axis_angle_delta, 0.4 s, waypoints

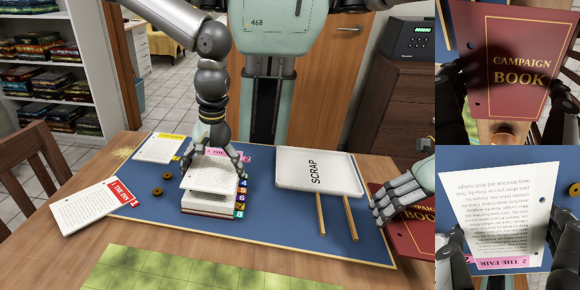R 499 -132 95, 0 -2 -100, -3 -100 2, 126, tips 0 -78 143, 23 66 146, 0 66 146, -23 66 146. L 615 293 120, 0 -4 -100, 4 100 -4, 126, tips 0 78 143, 23 -72 146, 0 -72 146, -23 -72 146. Base. Camera 1013 -24 506, -83 -15 -54, -17 99 -1

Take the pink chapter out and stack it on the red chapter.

right position: 1.3 -4.5 2.2; rotation: -0.02 0.00 -1.00 5.3; gripper: 11.1; thumb: 0.0 1.7 0.6; index: 0.0 -0.9 0.2; middle: 0.0 -0.9 0.2; ring: 0.0 -0.9 0.2
left position: 0.0 0.0 0.0; gripper: 11.7; thumb: 0.0 -2.0 0.7; index: 0.0 0.9 0.2; middle: 0.0 1.2 0.4; ring: 0.0 0.9 0.3
base: 0.0 0.0 0.0
